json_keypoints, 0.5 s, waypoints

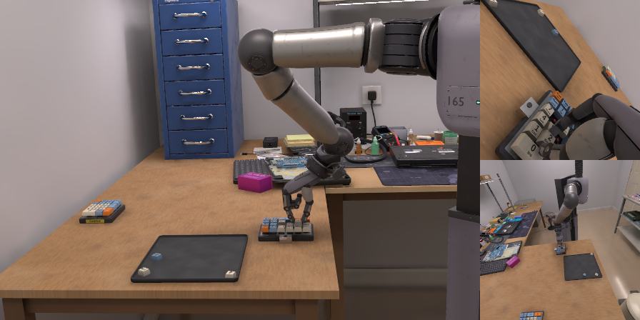R 117 -411 45, 0 0 -100, 66 -75 0, 5, tips 13 25 105, 14 49 106, 6 37 58, -8 34 52. Base. Camera 1040 461 464, -64 -74 -21, -75 66 -5
{"arm": {"points": [116.7, -410.4, 164.9, 108.2, -401.2, 44.9, 125.1, -420.2, 44.9], "thumb": [12.9, 24.9, 104.7], "index": [13.6, 49.1, 105.9], "middle": [5.7, 36.7, 58.3], "ring": [-8.1, 34.0, 51.5]}, "base": [0.0, 0.0, 0.000]}

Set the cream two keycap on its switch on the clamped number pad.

{"arm": {"points": [116.8, -410.5, 166.9, 107.6, -400.5, 46.9, 125.7, -420.9, 46.9], "thumb": [13.1, 23.2, 104.7], "index": [13.4, 50.8, 105.9], "middle": [5.7, 36.7, 59.0], "ring": [-8.1, 34.0, 52.3]}, "base": [0.2, 0.4, 0.000]}
